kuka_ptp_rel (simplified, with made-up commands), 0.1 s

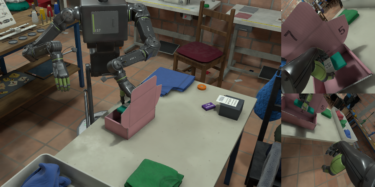R joints 18 49 -15 127 45 -84 24, 433 -256 168, 0 -1 -100, 97 25 -1, 45, tips 15 17 124, 21 77 125, 4 77 125, -13 77 122, -28 79 110. L joints 70 7 -77 65 31 -94 94, 613 65 127, -1 0 -100, -76 -65 1, 49, tips 15 -15 124, 20 -78 125, 4 -79 125, -12 -78 122, -27 -90 109. Torso joints 436. Base. Camera 1925 -127 1059, -83 16 -54, 18 98 2

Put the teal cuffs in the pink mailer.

R: GRIP(44.5)
L: PTP_REL {A1 -1.32, A2 -1.67, A3 -0.45, A4 -3.61, A5 -1.08, A6 2.17, A7 0.21}
L: GRIP(34.3)
